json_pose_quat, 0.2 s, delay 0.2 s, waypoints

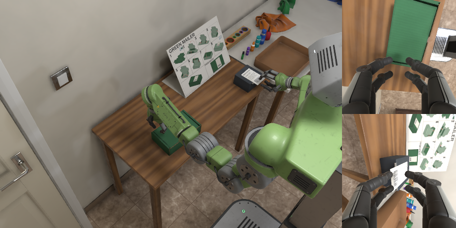R 435 -527 891, 86 -1 -51, 51 -1 86, 25, tips 18 -21 147, 18 21 146, -18 22 146, -18 -20 147. L 610 104 927, -1 -13 -99, -100 -9 2, 27, tips 18 22 147, 18 -22 147, -18 -21 147, -18 22 147. Base. Camera -48 728 2182, 42 -45 -79, -72 -69 0
{"right": {"position": [0.435, -0.527, 0.891], "rotation": [0.351, 0.620, 0.608, 0.349], "gripper": 0.025, "thumb": [0.018, -0.021, 0.147], "index": [0.018, 0.021, 0.146], "middle": [-0.018, 0.022, 0.146], "ring": [-0.018, -0.020, 0.147]}, "left": {"position": [0.610, 0.104, 0.927], "rotation": [0.053, 0.739, -0.671, 0.040], "gripper": 0.027, "thumb": [0.018, 0.022, 0.147], "index": [0.018, -0.022, 0.147], "middle": [-0.018, -0.021, 0.147], "ring": [-0.018, 0.022, 0.147]}, "base": [0.000, 0.000, 0.000]}

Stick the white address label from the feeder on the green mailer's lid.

{"right": {"position": [0.429, -0.538, 0.870], "rotation": [0.383, 0.605, 0.588, 0.377], "index": [0.018, 0.020, 0.147], "ring": [-0.018, -0.021, 0.147]}, "left": {"rotation": [0.051, 0.739, -0.670, 0.039], "gripper": 0.028, "middle": [-0.018, -0.023, 0.147]}, "base": [0.000, -0.001, 0.000]}
